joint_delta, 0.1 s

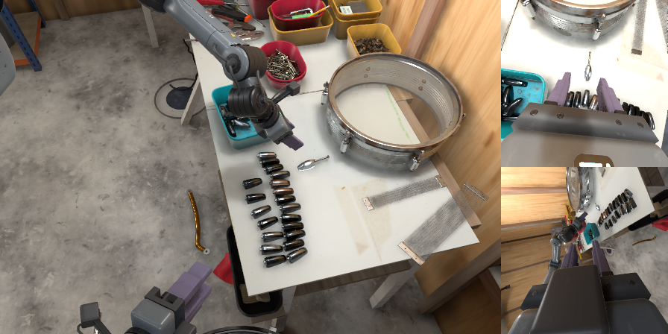R joints 53 64 -68 112 -29 19 140, 489 -116 348, 23 89 -40, 5 -42 -91, 30. L joints 35 50 -55 93 -47 -60 -52, 553 365 135, 48 31 -82, 55 -84 0, 50. Torso joints 664. Base. Camera 613 -285 939, -14 54 -83, 97 25 0

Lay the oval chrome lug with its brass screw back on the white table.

L479509555558392473576500
